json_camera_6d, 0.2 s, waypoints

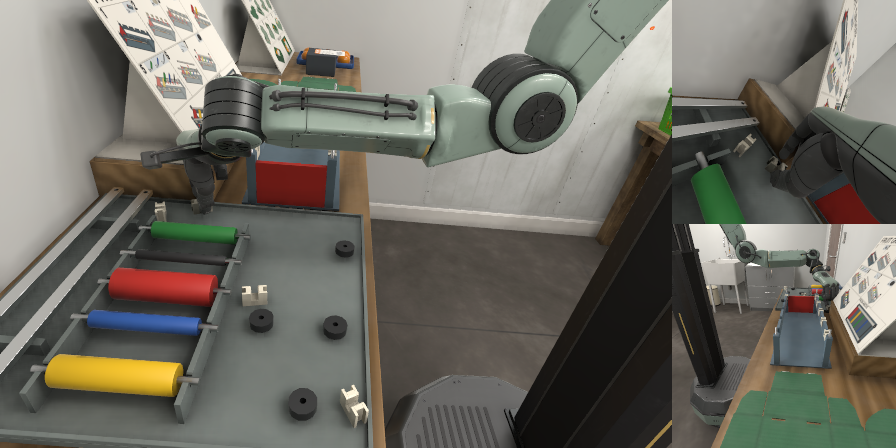R -228 -47 703, -17 70 70, -44 -69 58, 10, tips 20 35 149, 21 77 150, 8 52 90, -13 48 80. Base. Camera 1268, 8 -83 -55
{"arm": {"position": [-0.228, -0.047, 0.703], "rotation": [-0.881, 0.207, -0.427, -0.441, -0.687, 0.577], "gripper": 0.010, "thumb": [0.020, 0.035, 0.149], "index": [0.021, 0.077, 0.150], "middle": [0.008, 0.052, 0.090], "ring": [-0.013, 0.048, 0.080]}, "base": [0.000, 0.000, 0.000]}

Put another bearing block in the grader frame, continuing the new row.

{"arm": {"position": [-0.228, -0.042, 0.707], "rotation": [-0.884, 0.203, -0.421, -0.438, -0.678, 0.591], "gripper": 0.010, "thumb": [0.020, 0.035, 0.149], "index": [0.021, 0.076, 0.150], "middle": [0.008, 0.052, 0.089], "ring": [-0.013, 0.048, 0.080]}, "base": [0.001, 0.000, 0.000]}
